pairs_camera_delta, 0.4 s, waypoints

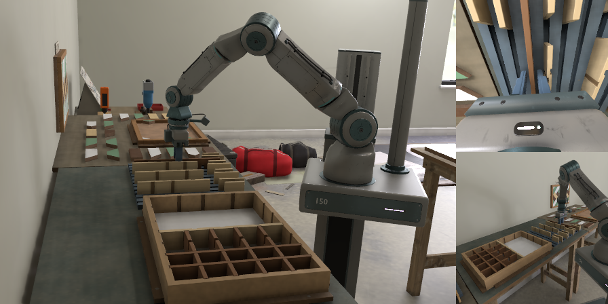R -165 38 1638, -5 96 27, 25 27 -93, 21. Base. Camera 502, 5 -96 -26

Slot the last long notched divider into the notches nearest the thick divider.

position x=+0 y=-1 z=+0 grip=-21 | base forward=+0 left=+0 turn_left=+0.0
